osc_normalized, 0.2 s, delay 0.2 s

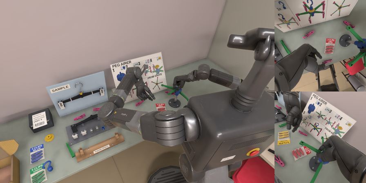R 461 -52 965, -7 24 -97, 88 48 6, 0, tips 16 40 124, 16 53 125, 6 46 63, -10 43 55, -22 42 51. L 433 121 948, -62 -59 -52, -53 -17 83, 11, tips 15 -28 125, 15 -66 126, 6 -43 74, -10 -40 66, -21 -39 60. Base. Camera -267 409 1709, 71 -19 -68, -24 -97 1

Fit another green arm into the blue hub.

[0.000, 0.006, -0.007, 0.000, 0.000, 0.000, 1.00, 0.000, 0.000, 0.000, 0.000, 0.000, 0.000, 0.000, 0.000, 0.000, 0.000, 0.000, 0.000, 0.000, 0.000, 0.000, 0.000, 0.000, 0.000, 0.000, 0.000, 0.000, 0.77, 0.000, 0.000, 0.000, 0.000, 0.000, 0.000, 0.000, 0.000, 0.000, 0.000, 0.000, 0.000, 0.000, 0.000, 0.000, 0.000, 0.000, 0.000]
